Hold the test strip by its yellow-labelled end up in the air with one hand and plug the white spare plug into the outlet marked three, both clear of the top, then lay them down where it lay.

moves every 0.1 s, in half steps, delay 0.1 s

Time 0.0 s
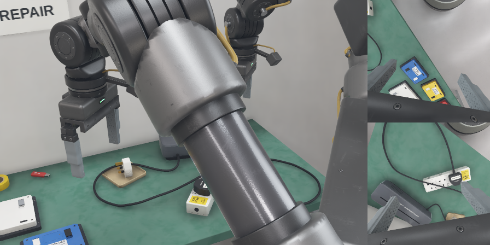C527 R534620506500600500462500408110e594534499 L458602419500600500462500408110e491525356

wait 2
R504500502
R508498506500502502500
R511498513
R515498517500502504500
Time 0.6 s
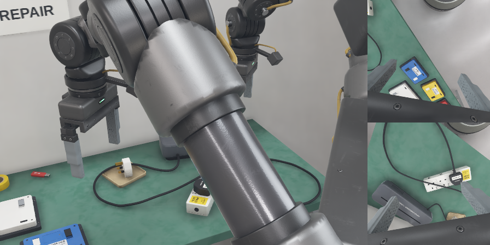C527 R535620507499600500461500408110e596534499 L458602419500600500462500408110e491525356

R519500519500502504500e530506499
R525500521500504506500e534506497
R529502523500504506500e540512500
R535504528500504506500e544518502
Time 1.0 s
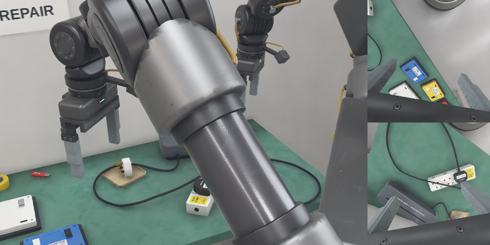C527 R539620511495600500459498409110e602536499 L458602419500600500462500408110e491525356

R537508528500504506500e546522502
R537512528498504508500e550528502
R539516526498504508500e552534504
R539522524496502508500e552536504
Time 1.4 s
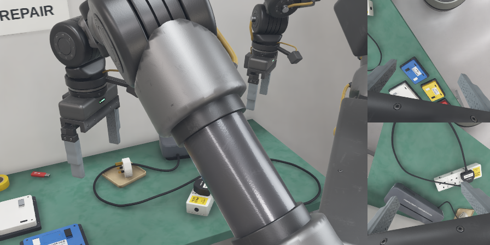C527 R547622517490599498457494410110e612541500 L458602419500600500462500408110e491525356

R539528522496500510500e550544506
R535534518496500510500e550552506
R531540513494498510500e544556508
R526546509492496510500e538560510
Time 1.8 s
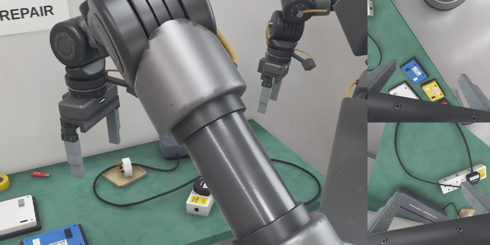C527 R555628521483598495457487410110e623550501 L459602419500600500462500408110e491525356

R518550505492492510500e531566513
R510554498494490508500e523568515
R504556494494488508500e515568515
R494558490494484510500e507570516
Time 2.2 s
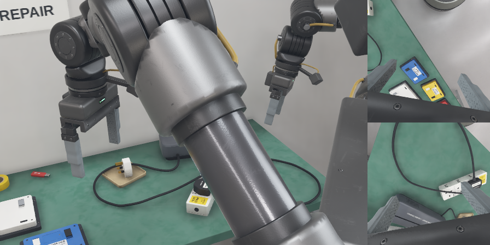C527 R558639522476596488464479409110e630564504 L459602419500600500462500408110e491525356

R487558487494482510500e497568518
R479556485494478508500e491562520
R473552481496476508500e481560519
R467548481498474506500e475560523
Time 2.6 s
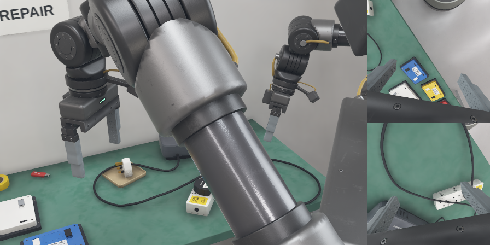C527 R555652519472594479479473406110e630578507 L459602419500600500462500408110e491525356

R463542480500472506500e467550523
R459536480502472506500e461540520 L500500498
R459532482504470504500e455530520
R459524484504470504500e451522520
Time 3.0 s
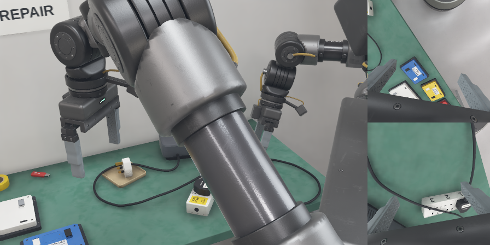C527 R547661515473593473501472404110e624589512 L459602419500600500462500408110e491525356

R458518488506470502500e453516518
R460512492510470502500e451512518
R464508496510470500500e453506514
R468502501512472501500e455492512 Le498498500
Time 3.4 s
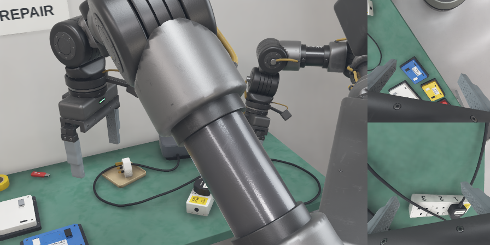C527 R539664513478594472523477405110e613593516 L458602419500600500462500408110e491525356

R470496505514472501500e457486512
R474490509516470499500e458478510 Le498502500
R478490511514474497500e460476508
R483488515514478497500e466476505
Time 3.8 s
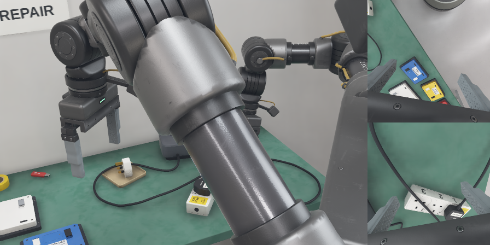C527 R533663514484596477542486410110e604590518 L459602419500600500462500408110e491525356

R487486517514480497500e470474503
R489484518514482499500e476476501
R491484518512486499500e482478501
R495484518510488496500e484478501
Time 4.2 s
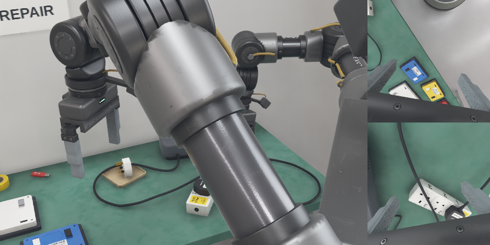C527 R530660518488598485554494416110e598585519 L458602419500600500462500408110e491525356

R495486516510488496500e482476499
R497488514510490496500e490482500
R497486512508494498500e492482498
R500490510506496498500
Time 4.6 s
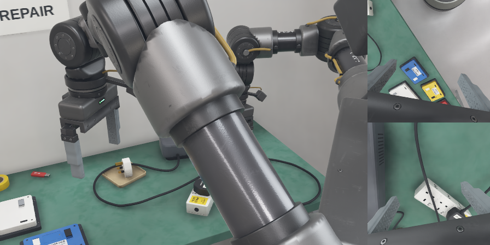C527 R529658521491599491560498420110e595581519 L458602419500600500462500408110e491525356

R500492506504496498500
R500496504
hold
hold
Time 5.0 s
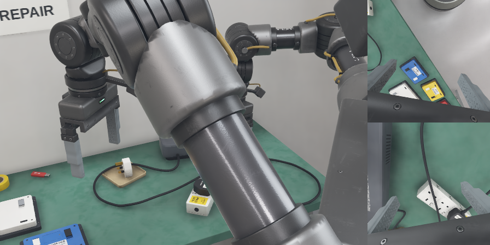C527 R529656523492599493562500422110e593579519 L458602419500600500462500408110e491525356

hold
R502526498500500500460
R502552498500500500460
R502562500500500500460
R500556500
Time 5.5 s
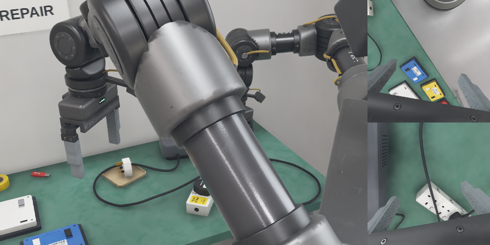C527 R529662523492599493562500422110e593581519 L459602419500600500462500408110e491525356

R500548498
R500538498
R500530500502500502460
R500522500502500502460
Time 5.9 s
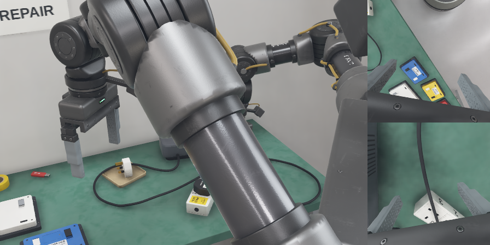C527 R529672523492599493562500422092e592584520 L458602419500600500462500408110e491525356

R502514500500500500460
R500504500500500500463
hold
R500498498
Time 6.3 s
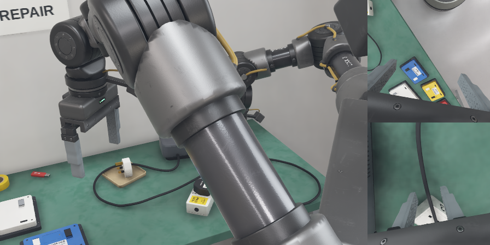C527 R529676523492599494562500422034e591585520 L459602419500600500462500408110e491525356

R500500498500500500481
R500500500
hold
R500498500500500500497
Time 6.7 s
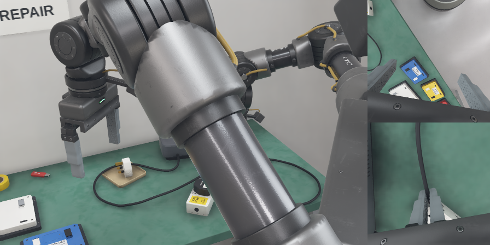C527 R529676523492599494562500422006e592585520 L459602419500600500462500408110e491525356

R498496500
R486480507502506498500
R467464519502512494506
R445470530504518492500
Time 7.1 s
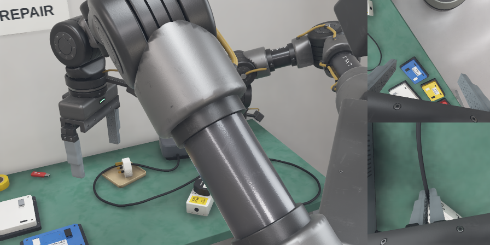C527 R528674523492600494561500421005e591584520 L459602419500600500462500408110e491525356

R430490537506522490500
R430520537506520490500
R439540533504516492500
R461550522504510496500
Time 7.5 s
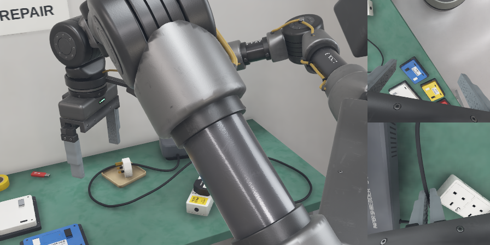C527 R515672530498600498549499413006e572581519 L458602419500600500462500408110e491525356

R483542511
R496526502
R500508500
hold
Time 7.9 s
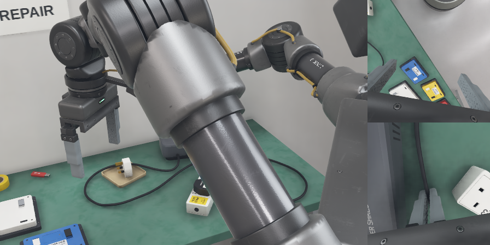C527 R510681534500600500545500411006e563585517 L459602419500600500462500408110e491525356

hold
R500500500500500500516
hold
hold
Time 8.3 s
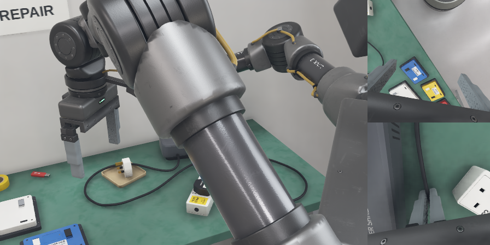C527 R510681534500600500545500411006e563585518 L458602419500600500462500408110e491525356

hold
R500496498 L502502500502496500500
R500478498 L510512508510476498500
R500458496500498500500 L517524519520454497500
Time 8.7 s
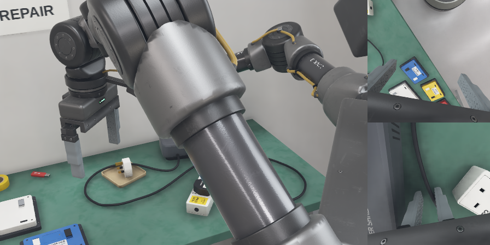C527 R510680533500600500545500411022e563585518 L459602419500600500463500407110e491525356

R501440484500490498500 L519530521526444493500
R503434470502480496500 L519530521526442489500
R504444454504468494500 L521530521527442487500
R506462444504462494500 L521526521525446487500
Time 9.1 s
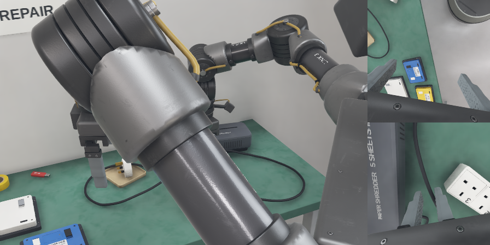C527 R510669530501600501552500414022e565579517 L462608423501599517500517401110e479529347

R504482460502474494500 L513516515516466491500
Re494490498
hold
L500500500
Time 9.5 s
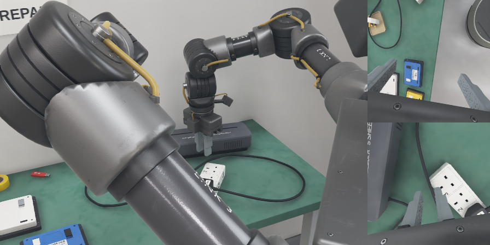C527 R511664522504600504567500425022e565576517 L465612426502596529526528408110e471533342

R500500494500498500540 L502502500502498498460
R501496468504484500540 L508512506510478490460
R505496440506470498540 L515524517519456483460
R505498432508462496540 L519528521523448477460
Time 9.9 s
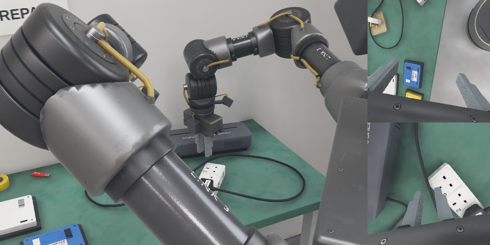C527 R511664520504600505570500429026e565575517 L466613427502595532533530410096e469534341

R505502438508458494530 L521528521525446475500e457542476
R504506450508456492500e472486491 L521528521525448471500e459546478
R504512460508458492500e470490491 L523526523525450469500
R503526468506468494500e472502493 L523526523525452467500
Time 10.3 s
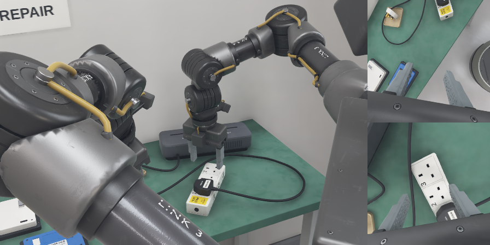C527 R512665507505599512588501453070e562573515 L470619432503587549569533436056e460543337

R503542474502478496500 L521528521526452465500
R503548484 L521528521524454461500
R500548492 L521526521524456459500
R500542498 L521526521524458457500
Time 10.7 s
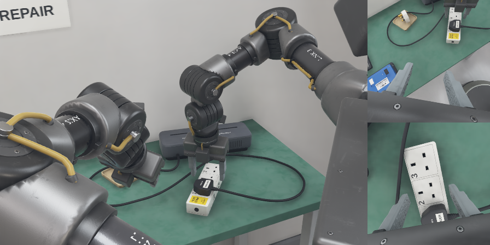C527 R513672502506599516595500469070e556576514 L475625436504576565593521471056e452556334

R500532500 L519524519524462459500
R500516500 L511516513515478475500
L506506504506492490500
hold
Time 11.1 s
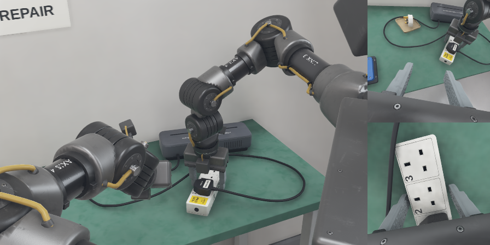C527 R513679502506599516595500468070e555580515 L479630440505564577600497497056e447570333

hold
R500498500500500500460
R500500500500500500460
R500500500500500500460
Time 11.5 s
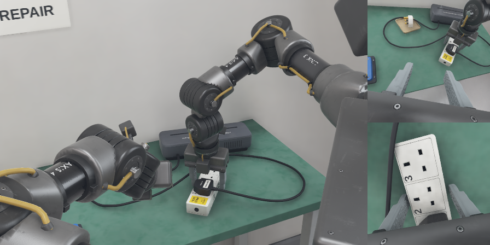C527 R513679502505599516595500468066e555580515 L479630440504563577600496498056e447570333

R500500500500500500490
R500500498500500500490 L502502502502498496500
R505498488500500500490 L510510508509486480500
R507496478 L517520515518474463500
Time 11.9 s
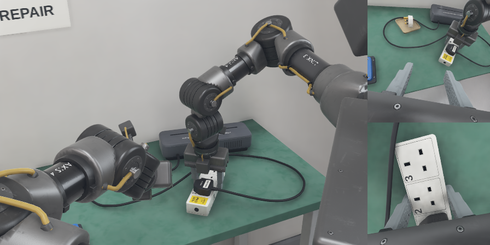C527 R513679502505599516595500468057e555580515 L479630440505563578600495498056e447571333

R507488466 L521526517522468451500e484592495
R504476460 L519526519524468449500e488600491
R498464458 L519524519524472447500e493612488
R492452464500498500500 L521526517524474447500e501618488
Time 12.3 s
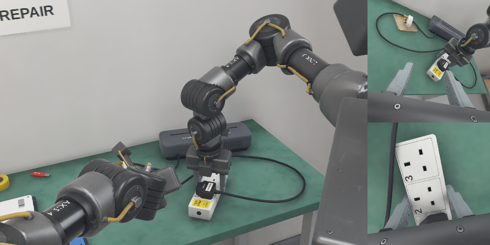C527 R514677495505599516595500468057e553578514 L483635444505549587591463516056e444588332

R481446471500492500500 L521526517524476445500
R473444481500486498500e481460483 L521524517524480443500
R468446491500482498500e481444477 L521526517524482443500
R464446496500480500500e487444477 L521526517524484443500
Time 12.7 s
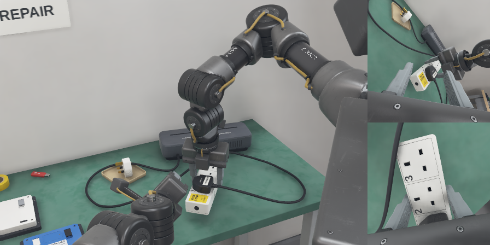C527 R511667489504599517596500474057e549571511 L487640448506532595565427520056e445613330

R460448502498482500500e491456482 L521524517525488441500
R458450506498482500500 L523524517525490439500
R457454512500484500500 L521524517525492441500
R459458512500486502500 L519524515522496445500
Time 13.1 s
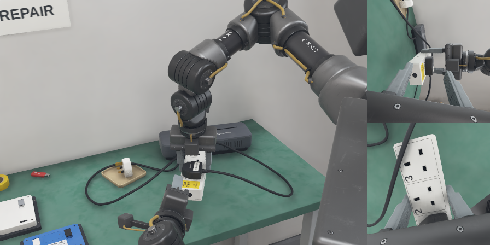C527 R502656490503599516599500487057e547562507 L492646452506513599526404511056e454638328

R474474507500492500500 L512514509516498465500
R490490502
hold
L502500500
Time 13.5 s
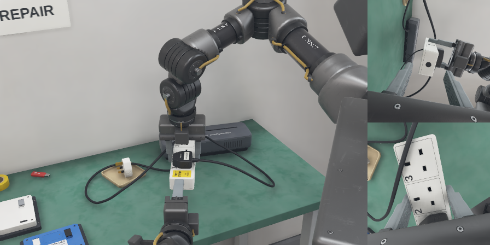C527 R497651491502599517600500494057e545559505 L494649454506500600500400500056e463650327

hold
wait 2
L502498498
hold
hold
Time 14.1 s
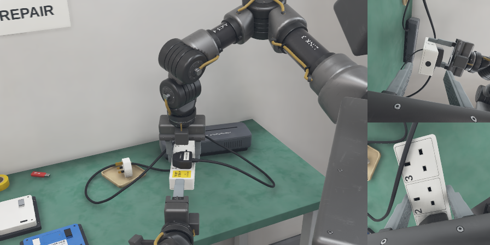C527 R497651491501599517600500494057e545559505 L495649454506500600500400500056e463650327

R500496500500498500500 L500500500
hold
L501500516
L504502548
L503502566
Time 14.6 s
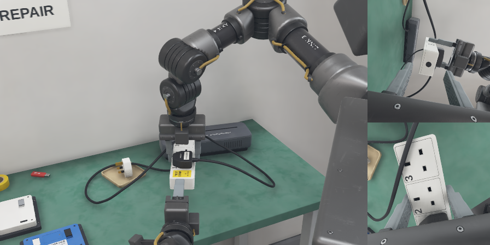C527 R497650491501599517600500495057e545559505 L495649456506500600500400500056e463650329

L505502564e515488559
L502502550
L502500538
L501498522
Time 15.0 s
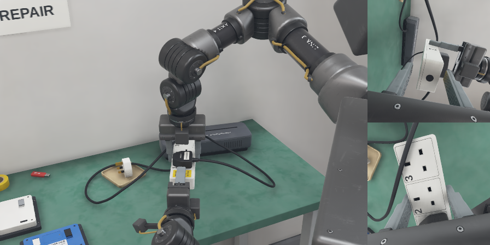C527 R497651492501599517600500495057e545559505 L495649469506500600500400500056e467649340

L502498510
hold
hold
hold
